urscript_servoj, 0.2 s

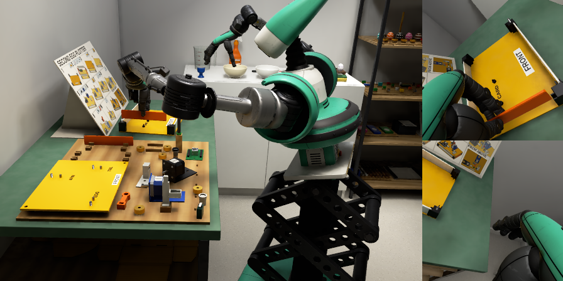R joints 117 76 -63 124 -91 93 -139, 462 -258 1051, 0 0 -100, 99 10 0, 96, tips 15 -12 123, 21 106 124, 4 106 125, -13 107 122, -28 104 102. L joints 126 52 -103 92 123 -59 -35, 580 142 937, 2 -3 -100, -37 93 -3, 0, tips 15 -39 124, 24 -52 126, 7 -53 125, -10 -42 56, -22 -42 51. Torso joints 139. Base. Camera -142 1264 1378, 35 -85 -38, -92 -40 3
servoj([2.0473, 1.3264, -1.1055, 2.1586, -1.5928, 1.6176, -2.4195]) # right
rq_move(0) # right
set_thumb([0.015, -0.012, 0.123]) # right
set_index([0.021, 0.106, 0.124]) # right
set_middle([0.004, 0.106, 0.125]) # right
set_ring([-0.013, 0.107, 0.122]) # right
set_little([-0.028, 0.104, 0.102]) # right
servoj([2.2014, 0.9097, -1.8053, 1.6083, 2.1550, -1.0289, -0.6150]) # left
rq_move(255) # left
set_thumb([0.015, -0.039, 0.124]) # left
set_index([0.024, -0.052, 0.126]) # left
set_middle([0.007, -0.053, 0.125]) # left
set_ring([-0.010, -0.042, 0.056]) # left
set_little([-0.022, -0.042, 0.051]) # left
set_torso([0.139])
set_base([0.000, 0.000, 0.0000])

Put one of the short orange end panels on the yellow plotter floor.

servoj([2.1770, 0.9018, -1.8052, 1.6298, 2.1388, -0.9886, -0.6052]) # left
set_thumb([0.018, -0.059, 0.116]) # left
set_index([0.021, -0.041, 0.121]) # left
set_middle([0.005, -0.044, 0.121]) # left
set_little([-0.021, -0.041, 0.051]) # left
set_base([0.000, 0.000, -0.0006])
